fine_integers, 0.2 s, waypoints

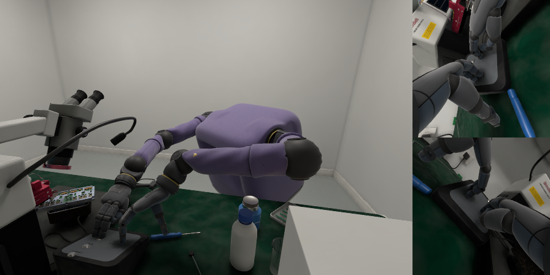R 755 146 791, 40 29 -87, 53 71 47, 9, tips 25 70 75, 26 94 106, 7 94 106. L 688 246 814, 18 38 -91, -98 19 -12, 83, tips 17 11 104, 26 -92 106, 7 -92 106. Camera 790 668 1189, -53 -80 -28, -84 55 2
75456,14629,79085,9271,26233,5999,865,2502,6962,7459,2632,9388,10587,718,9386,10587,68842,24626,81395,-17694,20891,2417,8260,1676,1080,10424,2632,-9202,10620,718,-9202,10620

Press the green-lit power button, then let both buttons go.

75332,14567,78749,9301,26354,5682,931,2400,5250,8863,2632,8881,10672,718,8980,10672,68833,24884,80852,-17819,20954,2809,8260,1673,1077,10424,2632,-9175,10657,718,-9175,10657
